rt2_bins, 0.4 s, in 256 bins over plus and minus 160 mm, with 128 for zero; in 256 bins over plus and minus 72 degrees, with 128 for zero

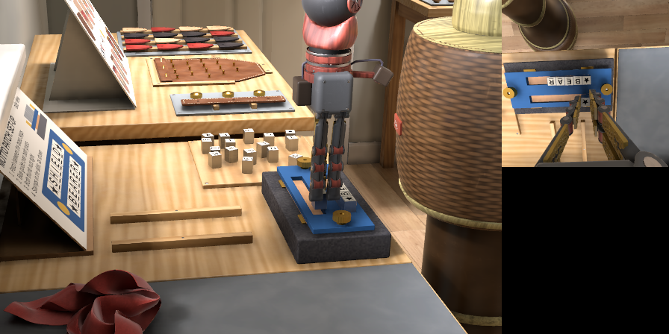R 392 408 86, 0 -1 -100, -16 99 -1, 18. Camera 527 1555 555, -2 -93 -36, -100 2 1

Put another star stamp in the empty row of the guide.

0 128 128 126 130 127 128 231
